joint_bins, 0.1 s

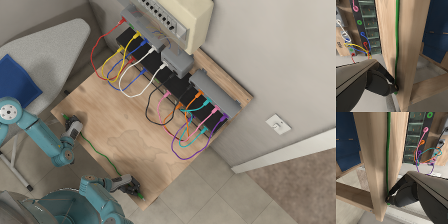R joints 120 8 -131 114 60 -103 90, 503 -193 12, 3 -79 -61, 100 1 4, 0, tips 14 40 125, 16 57 126, 7 43 72. L joints 117 23 -129 121 48 -107 85, 500 254 12, 3 79 -61, -100 0 -5, 0, tips 14 -39 125, 16 -56 127, 7 -44 71. Torso joints 196. Base. Camera 602 -289 1486, 17 17 -97, 72 -70 0

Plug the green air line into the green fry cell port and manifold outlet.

130 128 129 130 129 127 128 1 128 128 128 128 128 128 128 128 128 130 129 130 130 130 127 127 0 128 128 128 128 128 128 128 128 128 128 128 128 128
